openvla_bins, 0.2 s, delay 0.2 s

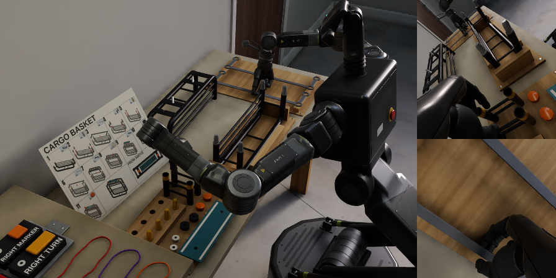R 199 -206 2194, -36 92 -17, 29 28 91, 14, tips 15 32 125, 24 62 126, 6 60 125, -10 40 66, -21 39 59. L -94 86 1613, 1 80 61, -46 54 -70, 16, tips 15 -25 125, 15 -68 126, 6 -44 74, -10 -40 66, -21 -39 60. Base. Camera 1180, 0 -80 -60

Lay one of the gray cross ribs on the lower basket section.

128 128 128 128 128 128 40 128 128 128 128 128 128 128 128 128 128 128 128 128 128 128 128 129 129 129 128 128 42 128 128 128 128 128 128 128 128 128 128 128 128 128 128 128 128 128 128
